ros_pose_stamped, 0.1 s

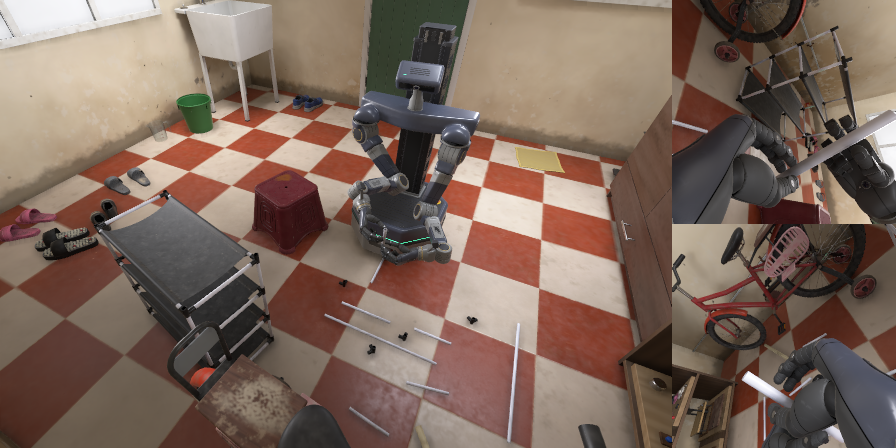R 557 90 489, 15 97 -17, 93 -20 -32, 22, tips 15 29 124, 24 66 125, 6 65 125, -10 40 66, -21 39 60. L 531 98 409, -15 -98 16, -91 20 36, 7, tips 15 -34 125, 24 -56 125, 6 -57 125, -10 -43 56, -22 -41 51. Base. Camera 1480 359 1392, -66 -34 -67, -47 88 1
right_pose: {position: {x: 0.5566, y: 0.0904, z: 0.4888}, orientation: {x: -0.655, y: -0.394, z: -0.415, w: 0.494}}
right_gripper: {position: 0.0217}
right_thumb: {thumb_x: 0.0151, thumb_y: 0.0288, thumb_z: 0.1244}
right_index: {index_x: 0.0235, index_y: 0.0659, index_z: 0.1252}
right_middle: {middle_x: 0.0059, middle_y: 0.0650, middle_z: 0.1252}
right_ring: {ring_x: -0.0101, ring_y: 0.0400, ring_z: 0.0662}
right_little: {little_x: -0.0214, little_y: 0.0393, little_z: 0.0595}
left_pose: {position: {x: 0.5306, y: 0.0977, z: 0.4088}, orientation: {x: 0.507, y: -0.405, z: 0.378, w: 0.661}}
left_gripper: {position: 0.0072}
left_thumb: {thumb_x: 0.0151, thumb_y: -0.0339, thumb_z: 0.1250}
left_index: {index_x: 0.0235, index_y: -0.0556, index_z: 0.1255}
left_middle: {middle_x: 0.0065, middle_y: -0.0567, middle_z: 0.1251}
left_ring: {ring_x: -0.0103, ring_y: -0.0426, ring_z: 0.0556}
left_little: {little_x: -0.0219, little_y: -0.0413, little_z: 0.0507}
base: {forward: 0.0000, left: 0.0000, turn_left: 0.000}

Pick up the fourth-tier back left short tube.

right_pose: {position: {x: 0.5566, y: 0.0903, z: 0.4887}, orientation: {x: -0.655, y: -0.394, z: -0.415, w: 0.494}}
right_gripper: {position: 0.0138}
right_thumb: {thumb_x: 0.0151, thumb_y: 0.0328, thumb_z: 0.1244}
right_index: {index_x: 0.0235, index_y: 0.0609, index_z: 0.1252}
right_middle: {middle_x: 0.0059, middle_y: 0.0608, middle_z: 0.1252}
right_ring: {ring_x: -0.0097, ring_y: 0.0401, ring_z: 0.0661}
right_little: {little_x: -0.0210, little_y: 0.0395, little_z: 0.0593}
left_pose: {position: {x: 0.5306, y: 0.0977, z: 0.4088}, orientation: {x: 0.507, y: -0.405, z: 0.377, w: 0.661}}
left_gripper: {position: 0.0000}
left_thumb: {thumb_x: 0.0168, thumb_y: -0.0459, thumb_z: 0.1217}
left_index: {index_x: 0.0224, index_y: -0.0491, index_z: 0.1233}
left_middle: {middle_x: 0.0061, middle_y: -0.0521, middle_z: 0.1231}
left_ring: {ring_x: -0.0104, ring_y: -0.0429, ring_z: 0.0552}
left_little: {little_x: -0.0212, little_y: -0.0405, little_z: 0.0514}
